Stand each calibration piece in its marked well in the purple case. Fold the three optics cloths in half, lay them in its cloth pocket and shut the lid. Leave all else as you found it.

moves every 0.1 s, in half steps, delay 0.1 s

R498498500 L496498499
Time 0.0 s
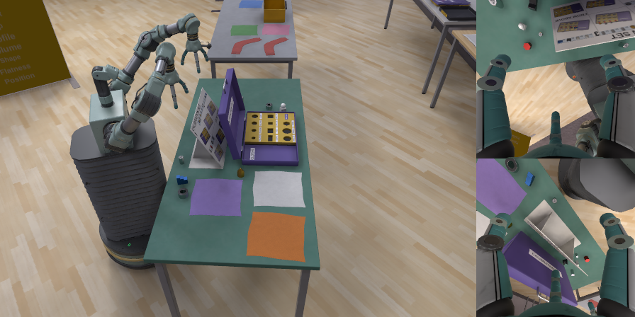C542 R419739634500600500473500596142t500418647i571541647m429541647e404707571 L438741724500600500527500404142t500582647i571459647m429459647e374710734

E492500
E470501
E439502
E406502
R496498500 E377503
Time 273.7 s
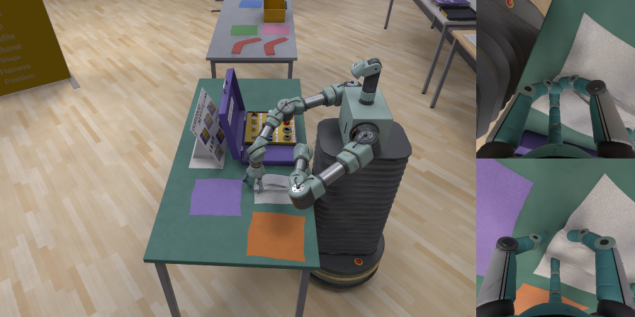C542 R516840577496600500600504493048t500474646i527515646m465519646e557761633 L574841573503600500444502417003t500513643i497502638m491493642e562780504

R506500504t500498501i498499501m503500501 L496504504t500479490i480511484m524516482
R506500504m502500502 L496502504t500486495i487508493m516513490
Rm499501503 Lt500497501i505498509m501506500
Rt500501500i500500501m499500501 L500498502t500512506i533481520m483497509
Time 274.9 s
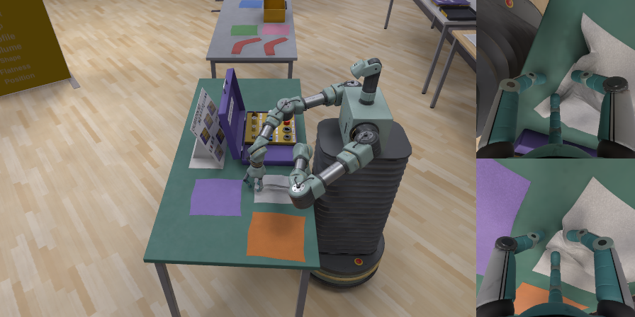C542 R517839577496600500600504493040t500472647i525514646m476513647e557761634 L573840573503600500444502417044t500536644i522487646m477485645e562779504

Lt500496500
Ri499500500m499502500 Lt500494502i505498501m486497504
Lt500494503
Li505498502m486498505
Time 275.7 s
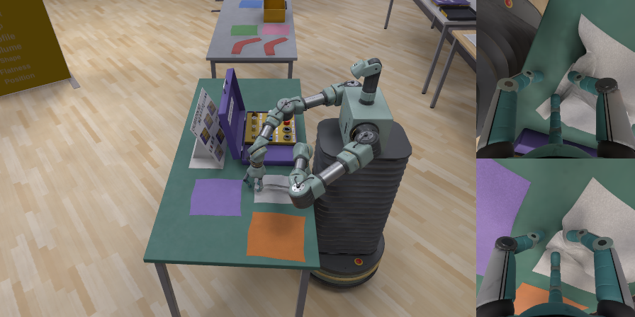C542 R517839577496600500600504493040t500472647i524514646m476514646e557761634 L573840573503600499444501417044t500530648i526485647m474484647e562779504

Rt500505500 L498504504t500494499m489500502
R506500504t500505500i496498500m505498500 L496502506500500496500i499500500m490500503
Rt500505500i496498500m505498500 L494502506
R506500504t500505500i496498500m505498500 L492500505t500496499m491501502
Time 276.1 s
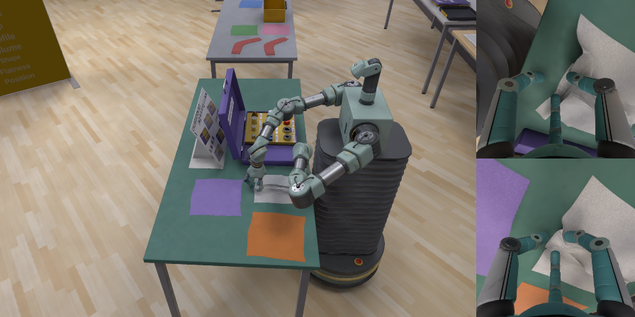C542 R518839577496600500600504493030t500479647i520511647m478511647e557761634 L573839573504600499444501417040t500526647i525486647m474485647e562779505

R506500504t500505500i496498500m506499500 L492502503500498498500t500500499
Rt500505500i496498500m506499500 L492502503500498498500t500503500
R506500504t500505500i496498500m507499499 L492500503500498498500
R506500506t500505500i496498500m507499499 L492500503500500498500
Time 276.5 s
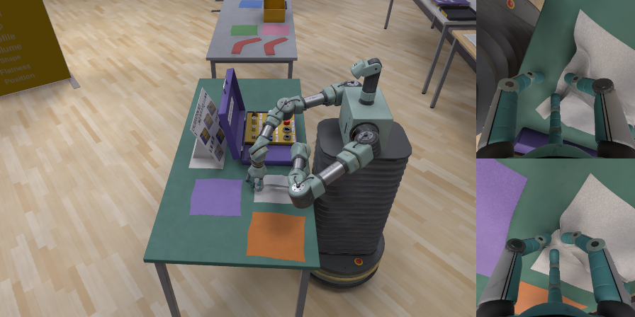C542 R518839577496600500600504493020t500485647i516509647m480509647e557761634 L572839573505600500444503417039t500526646i524486647m475485647e562779504

R506500506t500505500i496497500m507499499 L492502503m490501502
Rt500505500i496497500m506499500 L492502503498500498500t500501500
R506500504t500505500i495497500m506499500 L492500503498498498500m491501502
R504502504t500505500i495498500m507499500
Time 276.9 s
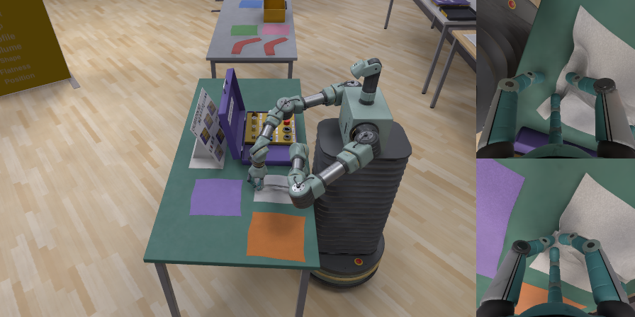C542 R519839577496600500600504493010t500491647i512506647m484507647e556760635 L571839573507600499444504418041t500527647i524486647m475485647e562778504

Rt500506499i494497499m508498499 L496502502
Rt500503499i493497499m504501499 Lm491502502
Rt500511494i486492492m515494492
R504504504t500522487i473485480m528486481 Lm492502501
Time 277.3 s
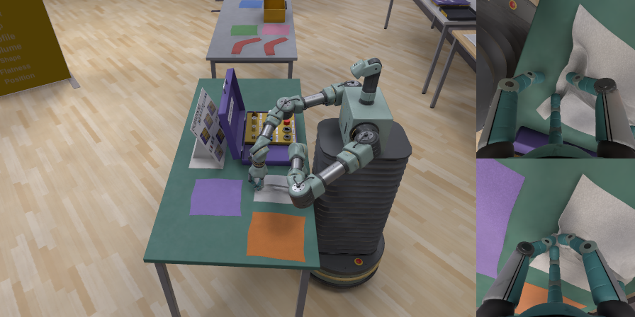C542 R519839577496600500600504493007t500492648i511506649m486506648e556760635 L571839573508600499444504417041t500528647i524486647m475485647e562778504

R504502502t500531478i464479466m536481469
Rt500530478i463479466
hold
hold
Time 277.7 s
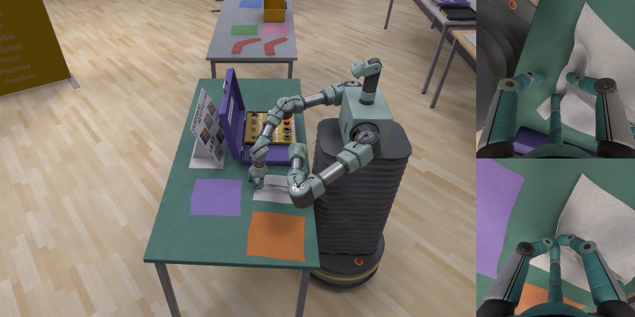C542 R519839577496600500600504493002t500494647i509506647m491504646e556760635 L570839573508600499444504417041t500528646i524486647m475485647e562779504

Ri464479467
R500504504 Lm493502502
hold
Lm493503502
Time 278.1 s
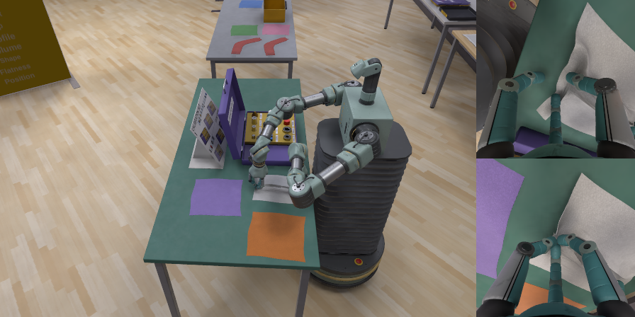C542 R519839577496600500600504493001t500494647i510506647m493504645e556760635 L570839573507600499444504417041t500528646i524486647m475485647e562779504

hold
Lm494503502
hold
hold
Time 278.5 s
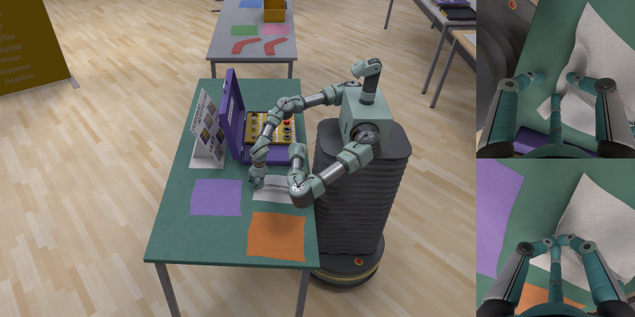C542 R519839577496600500600504493001t500494647i510506647m493504645e556760635 L570839573507600500444504417040t500528646i524486647m475486647e562778504

hold
Lm494503501
hold
hold
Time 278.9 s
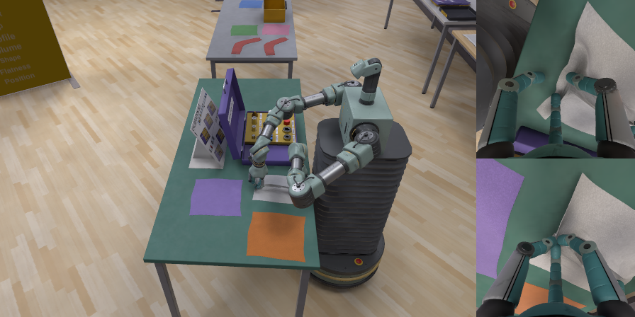C542 R519839577496600500600504493001t500494647i510506647m493504645e556760635 L570839573507600500444504417040t500528646i524486647m475486647e562779504

hold
hold
hold
hold
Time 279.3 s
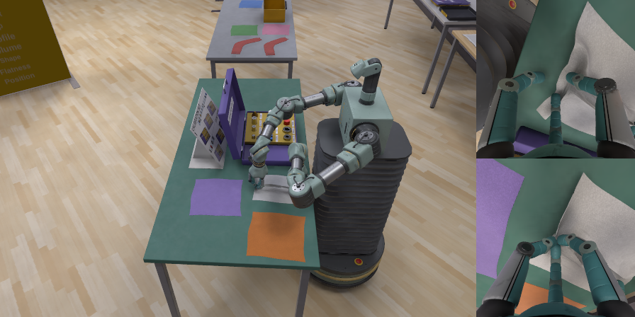C542 R519839577496600500600504493001t500494647i510506647m493504645e556760635 L570839573507600500444504417040t500528646i524486647m475486647e562779504

hold
hold
hold
Lm494503500
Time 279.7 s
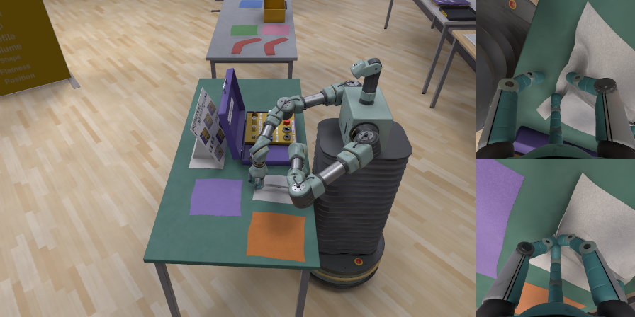C542 R519839577496600500600504493001t500494647i510506647m493504645e556760635 L570839573507600500444504417040t500528646i524486647m475486647e562779504

hold
hold
Lm496502501
Lt500501501
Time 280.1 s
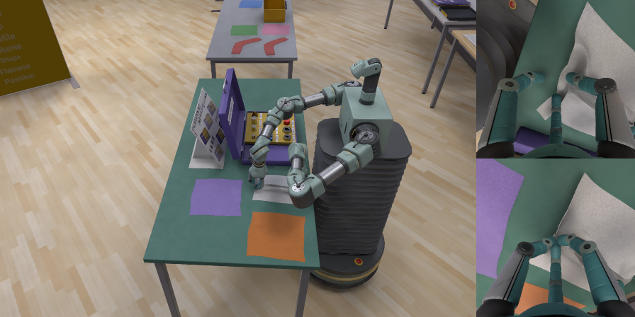C542 R519839577496600500600504493001t500494647i510506647m493504645e556760635 L570840573507600499444504417041t500527646i524486647m474487646e562779504

hold
Lm497501501
hold
Lm498501501
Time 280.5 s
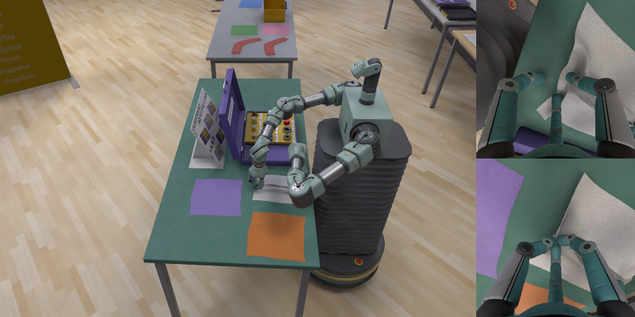C542 R519839577496600500600504493001t500494647i510506647m493505645e556760635 L570839573507600499444503417040t500527647i524486647m474487646e562778505

hold
Lt500502500
Lm499501501
hold
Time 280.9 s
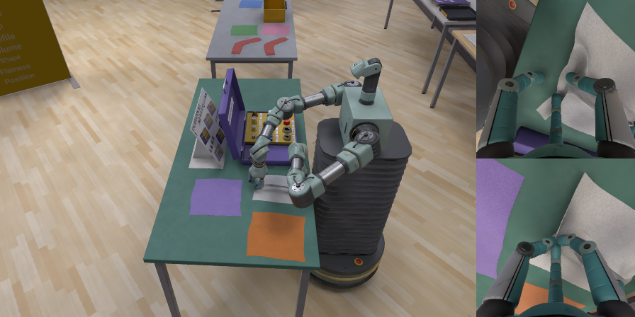C542 R519839577496600500600504493001t500494647i510506647m493505645e556760635 L570839573507600499444503417040t500528646i524486647m474487647e562778505

Lt500502501m499500501
hold
hold
hold
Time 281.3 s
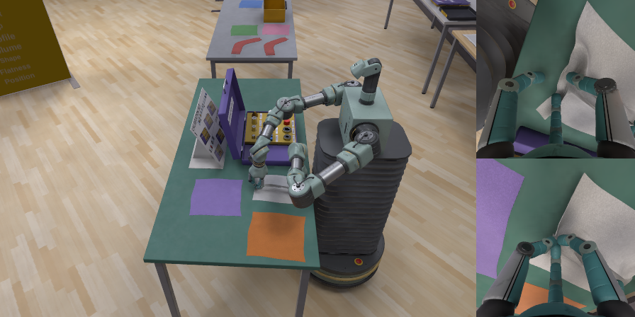C542 R519839577496600500600504493001t500494647i510506647m493505645e556760635 L570839573507600499444503417040t500528647i524486647m475487647e562778504

hold
Lm499500501
Lm499499501
hold
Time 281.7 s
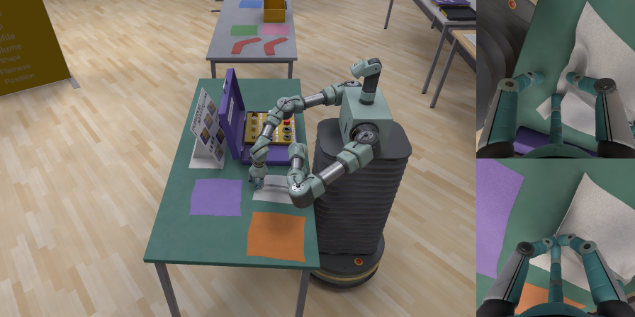C542 R519839577496600500600504493001t500494647i510506647m493505645e556760635 L570839573507600499444503417040t500528647i524486647m475487647e562778504

hold
hold
hold
Lm500499500
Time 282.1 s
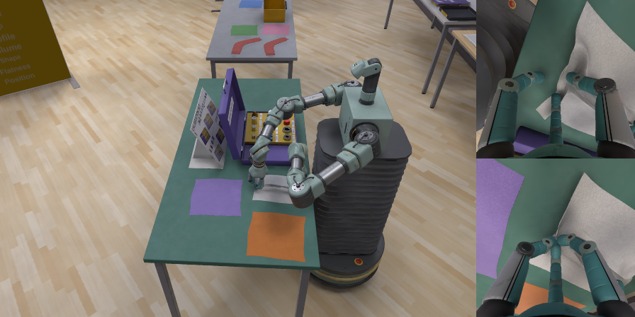C542 R519839577496600500600504493001t500494647i510506647m493505645e556760635 L570839573507600499444503417040t500528647i524486647m475486647e562778504

hold
hold
hold
hold
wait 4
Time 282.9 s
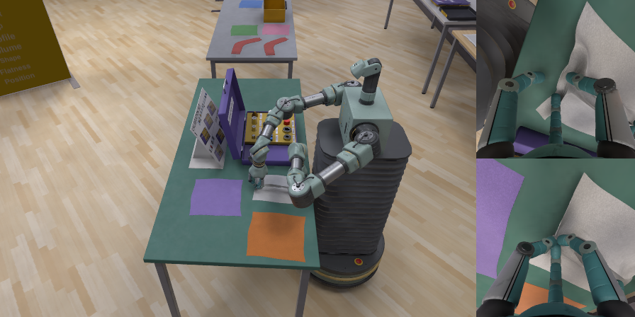C542 R519839577496600500600504493001t500494647i510506647m493505645e556760635 L570839573507600499444503417040t500528647i524486647m475486647e562778505

hold
Lt500503500m501499501
hold
hold
hold
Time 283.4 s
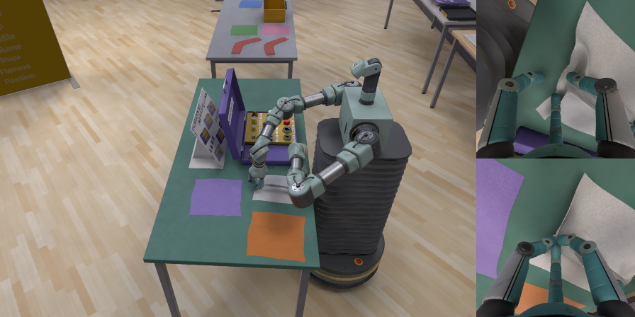C542 R519839577496600500600504493001t500494647i510506647m493505645e556760635 L570839573507600499444503417041t500529646i524486647m476486647e562778505

hold
Lt500500501
hold
hold
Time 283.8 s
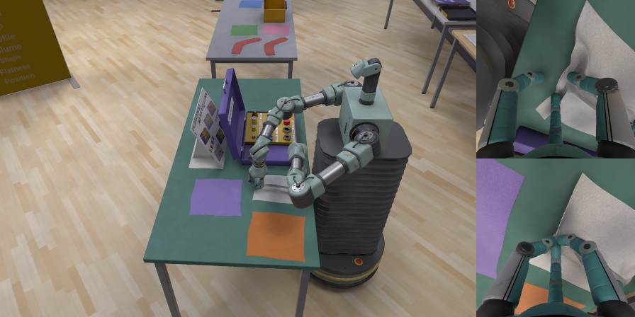C542 R519839577496600500600504493001t500494647i510506647m493505645e556760635 L570839573507600499444503417041t500529647i524486647m476486647e562778504

hold
Lt500499500
Lm499499500
hold
